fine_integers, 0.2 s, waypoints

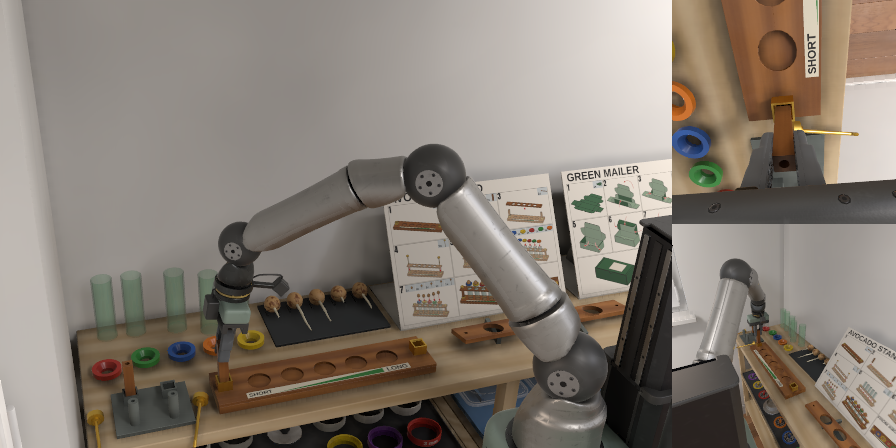R 543 -338 106, 17 0 -98, 1 100 0, 18. Base. Camera 765 865 985, -30 -84 -45, -95 33 3
54254,-33833,10599,101,29670,-44,1771,0,0,0

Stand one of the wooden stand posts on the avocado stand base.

54240,-33841,9837,-267,29640,-30,8,-47,0,0
